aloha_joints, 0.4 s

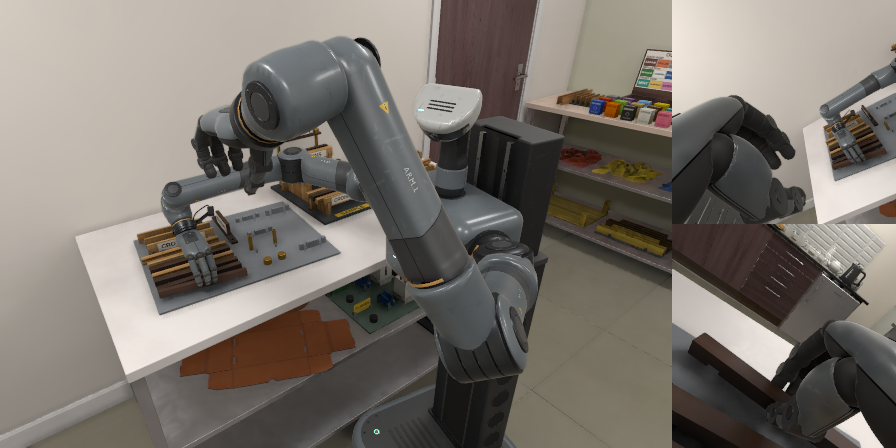R joints 61 78 -61 71 145 -90 -90, 540 -355 40, -8 25 -96, -8 96 26, 12, tips 17 32 124, 25 60 125, 6 60 124, -14 58 121. L joints 90 61 -17 82 120 -92 -7, 509 126 507, 5 -39 -92, -28 88 -39, 29, tips 17 -24 123, 26 -70 125, 6 -70 124, -15 -70 121. Torso joints 508. Base. Camera 615 681 728, -35 -80 -48, -91 42 -3
[1.576, 1.059, -0.304, 1.435, 2.100, -1.609, -0.117, 0.31, 0.017, -0.024, 0.123, 0.026, -0.070, 0.125, 0.006, -0.070, 0.124, -0.015, -0.070, 0.121, 1.060, 1.361, -1.063, 1.235, 2.533, -1.567, -1.576, 0.12, 0.017, 0.032, 0.124, 0.025, 0.060, 0.125, 0.006, 0.060, 0.124, -0.014, 0.058, 0.121, 0.508, 0.000, 0.000, 0.000]

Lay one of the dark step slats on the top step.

[1.577, 1.058, -0.305, 1.435, 2.100, -1.609, -0.117, 0.30, 0.017, -0.024, 0.123, 0.025, -0.069, 0.125, 0.006, -0.070, 0.124, -0.014, -0.071, 0.121, 1.058, 1.531, -0.990, 1.225, 2.593, -1.657, -1.510, 0.00, 0.019, 0.053, 0.116, 0.024, 0.048, 0.121, 0.006, 0.057, 0.123, -0.014, 0.054, 0.120, 0.508, 0.000, 0.000, 0.000]
